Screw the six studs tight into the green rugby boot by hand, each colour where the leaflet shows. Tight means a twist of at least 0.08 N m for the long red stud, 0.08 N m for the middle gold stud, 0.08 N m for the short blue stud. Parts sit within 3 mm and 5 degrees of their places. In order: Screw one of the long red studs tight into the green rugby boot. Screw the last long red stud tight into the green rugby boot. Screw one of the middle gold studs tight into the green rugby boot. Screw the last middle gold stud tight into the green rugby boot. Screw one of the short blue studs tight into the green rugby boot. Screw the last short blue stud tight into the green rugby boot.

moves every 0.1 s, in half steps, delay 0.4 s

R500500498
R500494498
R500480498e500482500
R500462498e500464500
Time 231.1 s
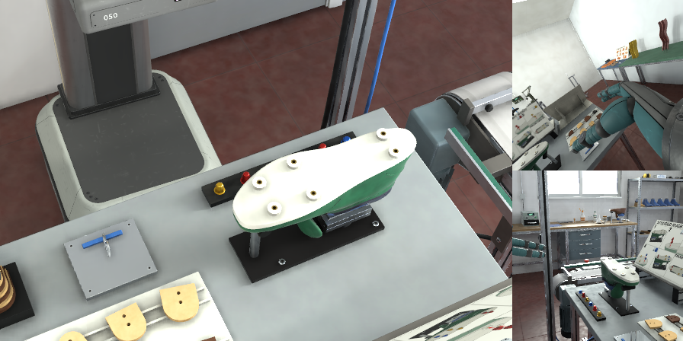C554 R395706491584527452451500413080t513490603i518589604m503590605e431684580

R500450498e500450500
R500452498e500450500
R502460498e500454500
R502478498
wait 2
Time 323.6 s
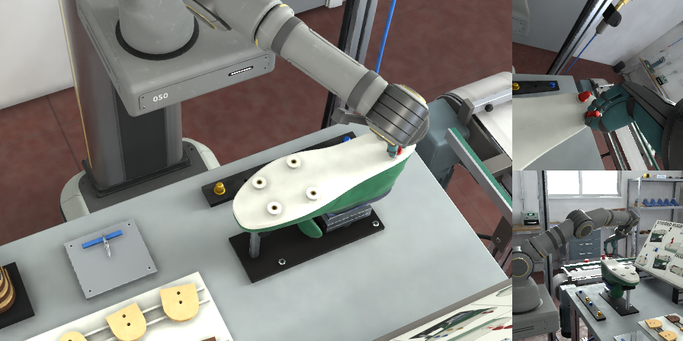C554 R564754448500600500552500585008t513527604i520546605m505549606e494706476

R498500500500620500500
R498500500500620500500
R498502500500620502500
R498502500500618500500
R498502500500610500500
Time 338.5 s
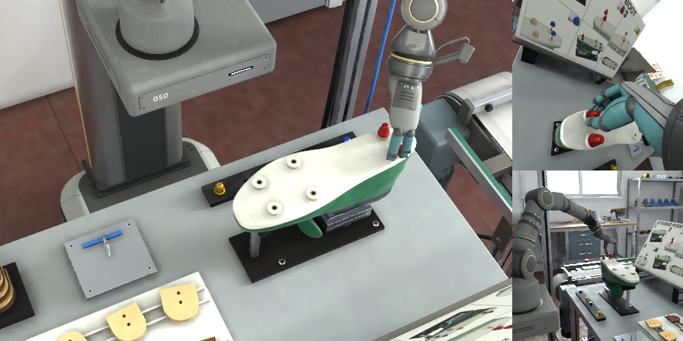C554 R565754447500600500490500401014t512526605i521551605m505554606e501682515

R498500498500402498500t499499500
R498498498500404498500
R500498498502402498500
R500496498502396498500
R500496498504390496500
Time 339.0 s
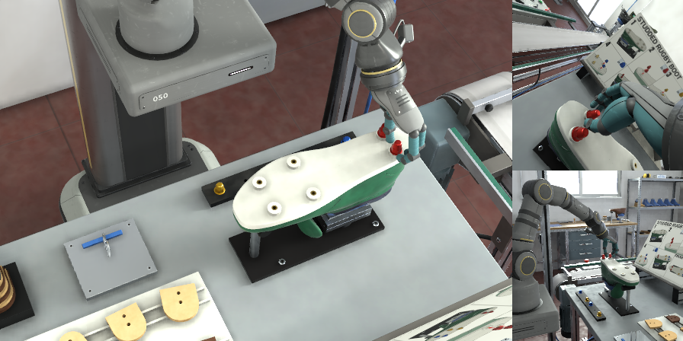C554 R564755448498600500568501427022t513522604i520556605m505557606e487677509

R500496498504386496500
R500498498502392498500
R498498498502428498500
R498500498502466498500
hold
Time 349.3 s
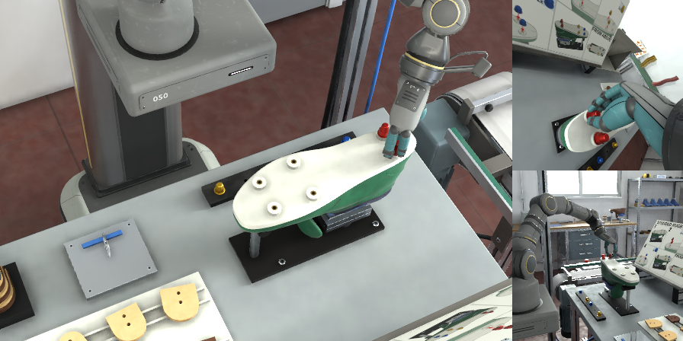C554 R565755447499600500445500416006t509529604i520545605m505551605e513692513

R496500498500546498500t510520492m499486493
R496500498502542500500
R496500498502528500500
hold
Rt512520492
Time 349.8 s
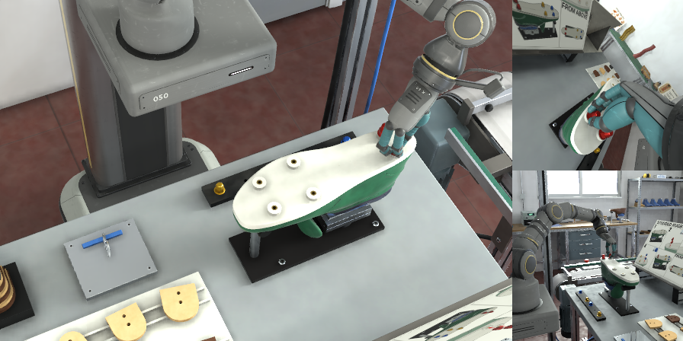C554 R565754447500600499419500441006t508529604i520544605m506551605e519702508

R496500500500502500500
hold
Rt513521492
Rt511516495i499496498m500489495
R496500502t504505499i500499500m500496499
R496500504500496498500t500499500i500501500m500501500
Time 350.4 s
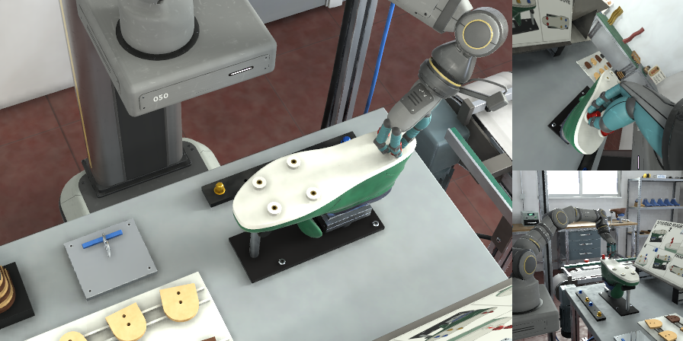C554 R565755447500600500413499451006t508529604i520544605m505551605e521707505

R496500504502484500500t500499500i500502500m499502500
R496498504502466500500t500498500i500502500m499503500
R498498502500440500500t500498500i500503500m500503500
R496498502500414500500t501494500i500508500m500505500
R498498502500400500500t503495500i500511500
R498498502500394500500t504497500i499511500m500502500
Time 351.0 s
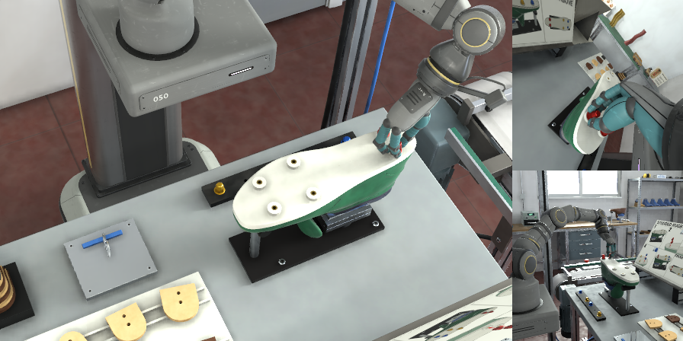C554 R565755447500600500417500444009t508527604i520546605m505553605e519703507

R500498502500394498500i499505500
R500498502500394498500t502500500
R500498500500394500500i500499501
R498498500500396500500t501500500
R498500500502398500500
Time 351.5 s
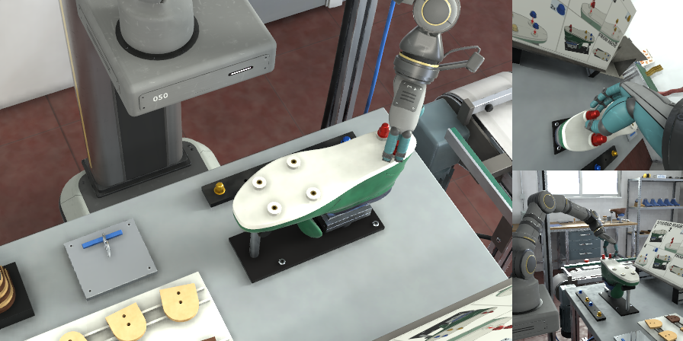C554 R564755447500600500477500403023t511522604i520558605m505557605e505685515

R498498500502404498500
R496498496500432498500
hold
R498498498500490498500
hold
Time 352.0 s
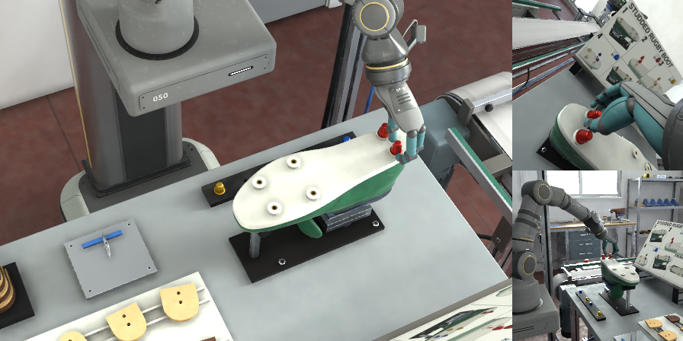C554 R565755448499600500556501417020t514524604i520557606m505557605e491678512

hold
Rt500501500i500496500m500498500
Rt500504500i500494500m500495500
Ri500493500
Rt500504501i500493500m500495500
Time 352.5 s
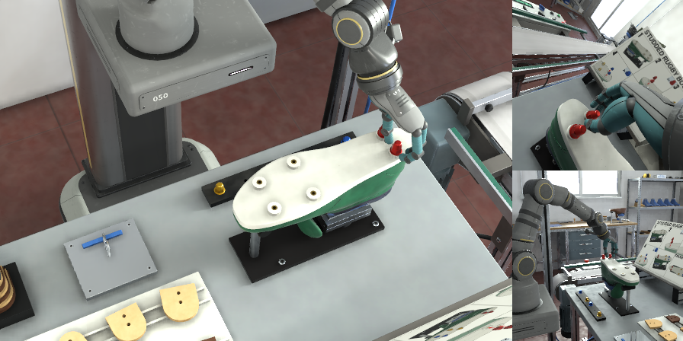C554 R565754448500600500568500427022t513522604i520557606m505557605e488677510

Rt500503501i500493500m500495500
Rt500504500i500493499m500495500
Rt500503499i500495499m500495499
Rt500508497i499495498m500497498
Rt501516495i498492497m500493497
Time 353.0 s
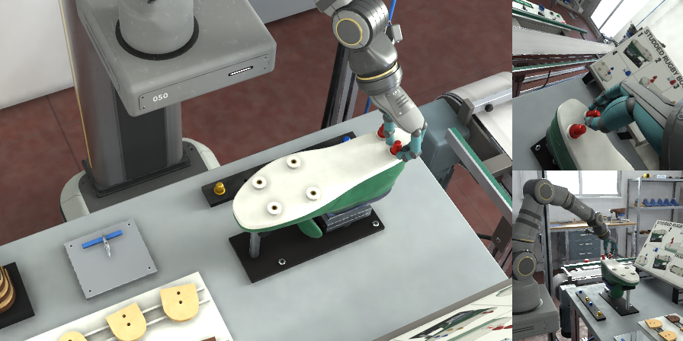C554 R565754448500600500568500426010t513526605i520548606m505551606e488677510

Rt502523491i497489495m500490494
Rt502521492
R498500500500512500500m499489495
R500500500502524500500t501520492m499489495
R500500500502532500500
R498500498500534500500
R498500498500536500500
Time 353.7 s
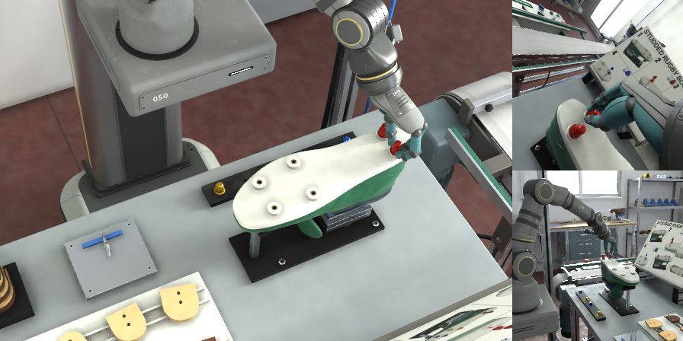C554 R565754448500600500566500425006t514529604i520546606m505550605e488677510

R498500498500536500500i498491497m499487494
R498500498500536500500
R498500496500536500500
R498500496500536500500t506518493i498495497m500488494
R498500496500536500500t507520493i498495498m500487494
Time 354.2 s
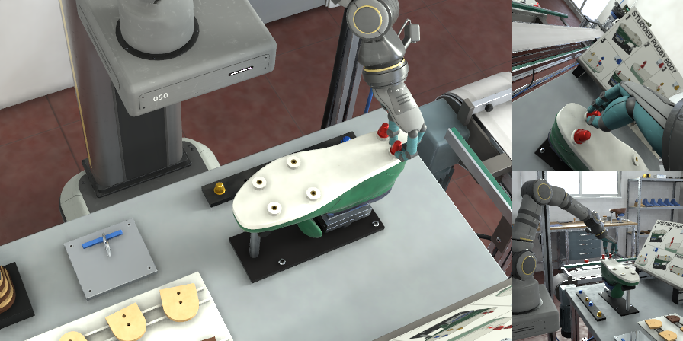C554 R565754448500600500544500410005t510529604i520543605m505551606e492678514

R498500498500534500500t508521492
R498500498502534500500i498494498
R498500498502534500500i498494497m499487493
R498500496502536500500t510521492
R498500496500536500500
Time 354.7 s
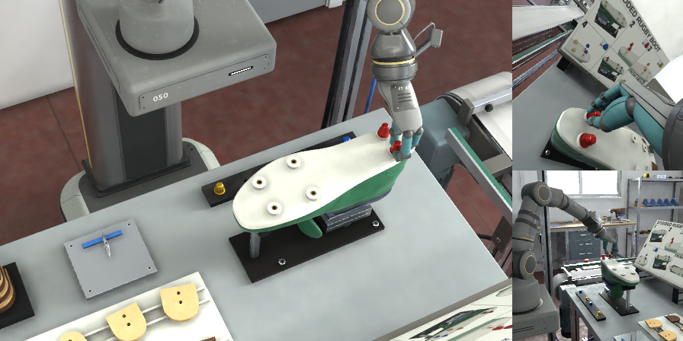C554 R565754448500600499517499401005t509529604i520542605m506551606e497680515

R498500496500536500500t512521492i498495498m499486493
R498500496500536500500
R498500496500534500500t514521491i498496498m498485493
R498500496500524500500
Rt517522491m497486493
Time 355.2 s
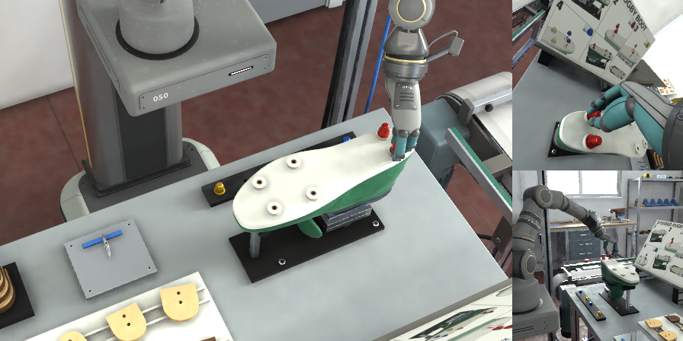C554 R565754447500600500489500401004t507529604i520541604m506552605e503684516

R496500498502504500500
hold
Rt509520492m500484493
Rt495511496i498493498m501491497
Rt493504499i498493498m501496499
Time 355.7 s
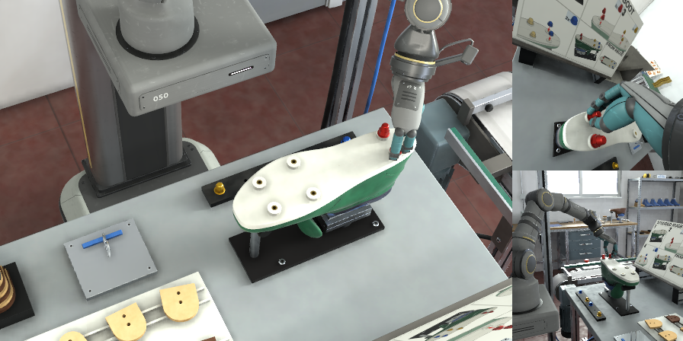C554 R565754447501600499473500404002t513531604i519540604m504552605e506686515

R500498504t493500500i498494498m501497499
R500494504t493498500i499495498m501498499
R498488504t493497500i499496498m501499499
R498482506t493498501i499495499m500498500
R498476504t494499501i499496499
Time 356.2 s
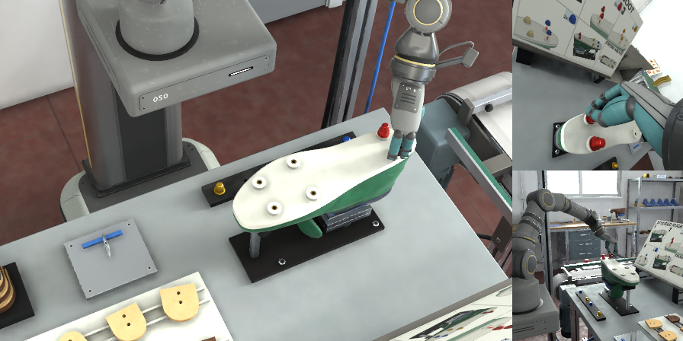C554 R565754446500600500473500404000t520538602i520545606m505547605e507686515

R498472502t494499500i500497499m500498499
R498470502t496500500m500498499
R498476500i500499500
R498488500500500500500
Rt499500500
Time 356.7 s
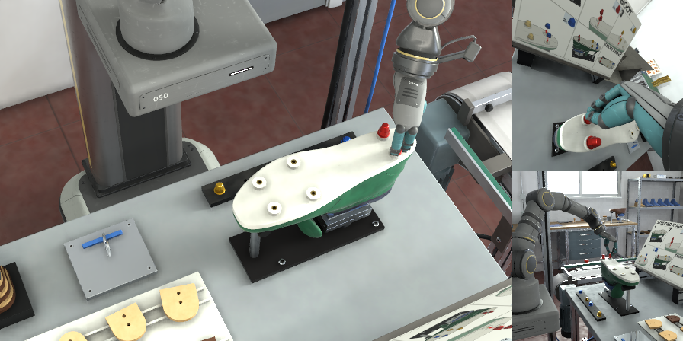C554 R565751447500600500473500404000t516532604i520542605m505548606e506686515

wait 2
Ri500501500
Rt500496500i501506500m500504500
Rt500492500i501513501m500508500
Rt500490501i501515501m500509501
Ri500510500
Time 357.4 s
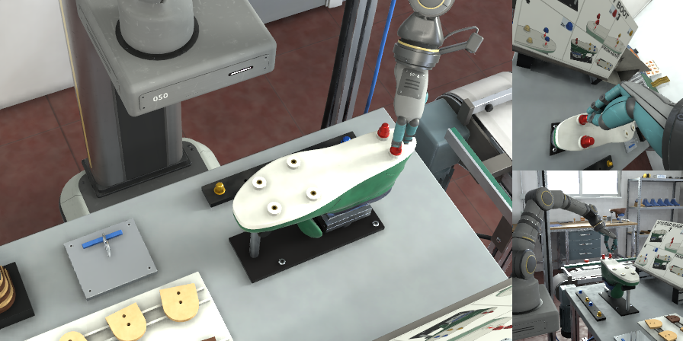C554 R565748447500600500473500404000t513532604i520542605m505547605e505685515

Rt500496500i499504499m500503500
hold
hold
R498504498
R496514500
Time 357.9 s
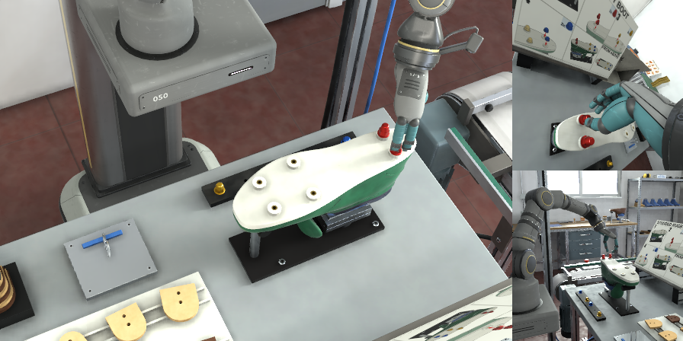C554 R565748447500600500473500404020t513523605i521556606m505556606e505685515

R494522502
R494526502
R496524500
R498522498
R500514498
R498508498
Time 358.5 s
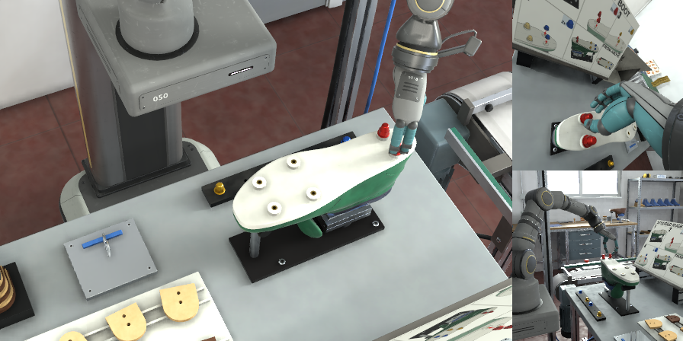C554 R565751447500600500473500404021t513522604i520556605m505556605e505685515

hold
hold
hold
hold
R498498500500496500500
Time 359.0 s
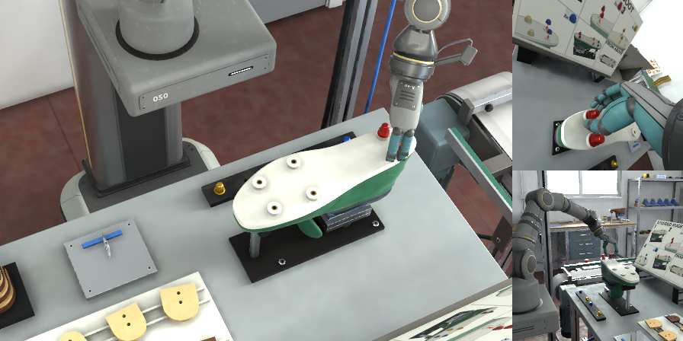C554 R565755447500600500473500404021t513522604i520556605m505556605e506686515

R498498500500484500500
R500500500500468500500
R500500498500446500500
R498500498500428500500
R498498498500416500500
R498498500500420498500
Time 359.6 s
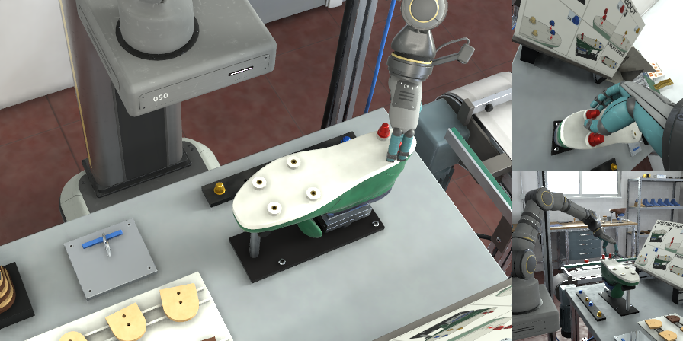C554 R565755448500600500482500402021t513522604i520556605m505556605e504684516

R498496498500444498500
hold
hold
hold
hold
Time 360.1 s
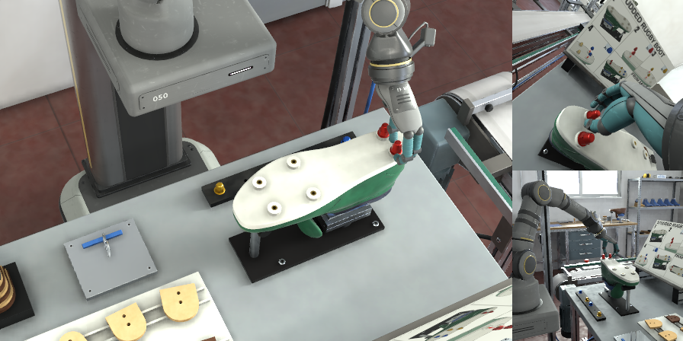C554 R565755447500600499538500407021t513522604i520556605m505556605e493679514

Rt500499500i500501500m500501500
R498500498502496500500
R496500498502484500500
R496500500502466500500
R498500500500442500500
R498502500500422500500
R496502498500408500500t499498501
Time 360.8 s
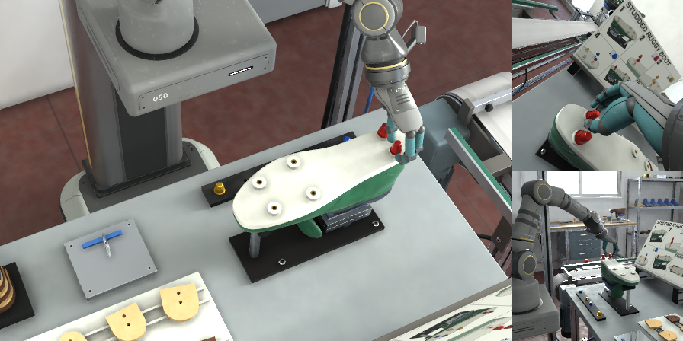C554 R565754447500600500542500409023t513522604i520557605m505557605e492678513

R498498496500402498500
R500496496500396498500
R500496498502388496500
R500496498502380496500
R498482498502408496500
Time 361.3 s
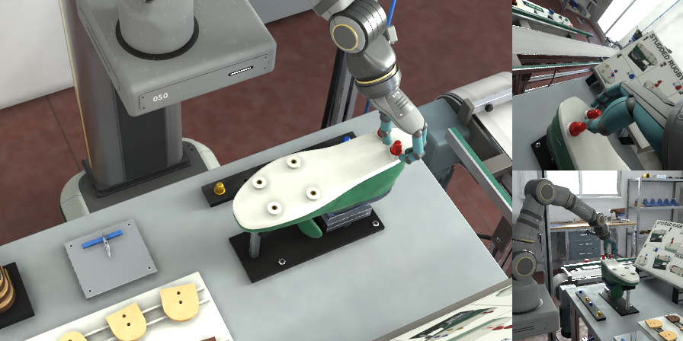C554 R564755448498600500582501443024t513521605i520557605m505557605e485678504

R496464498
R478450503502484500500
R451450509
R417464510
R389482515
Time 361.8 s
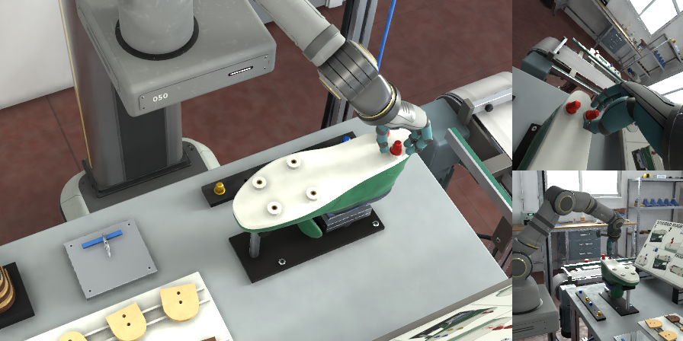C554 R564753447500600500598500520024t512520605i520557605m505557605e482686489

R373494518
R369498517
R369500517
R369500517
R367502517
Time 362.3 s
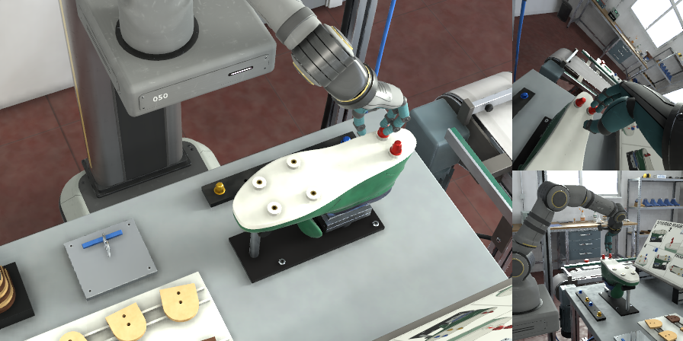C554 R548745450500600500597500523024t512520605i520557605m505557605e473678499

R369502517
R373516516
R383534514
R411568512502498502500
R445600506
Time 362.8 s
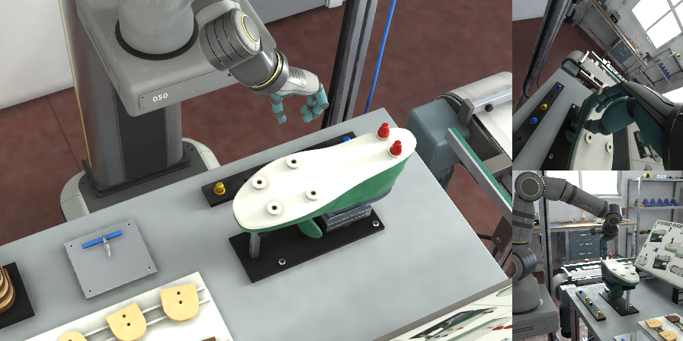C554 R518745454501600500597500523024t512520605i520557605m505557605e469673516

R476624502
R492630499
R498624500
R500612500
R500594500
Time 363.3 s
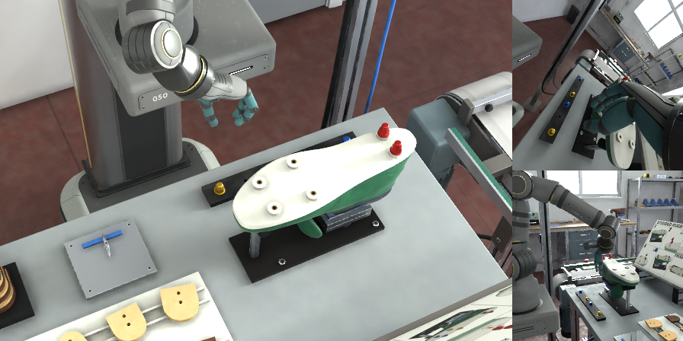C554 R498759457500600500597500524024t512520605i520557605m505557605e466673513

R500574500498498500500
R500544500
R498520500
hold
hold
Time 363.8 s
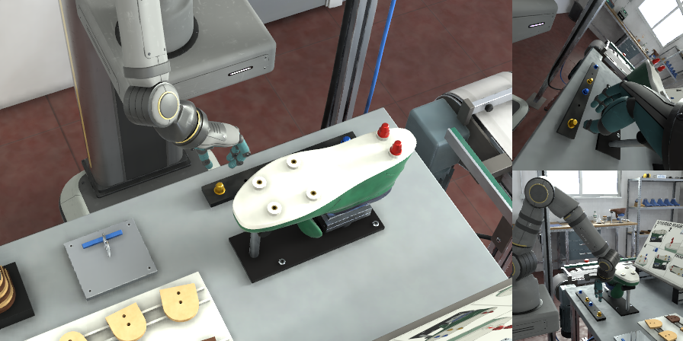C554 R497785457500600501597500524024t512520605i520557605m505557605e461680496

hold
R500516498
R500534498
R500544498
R500540498
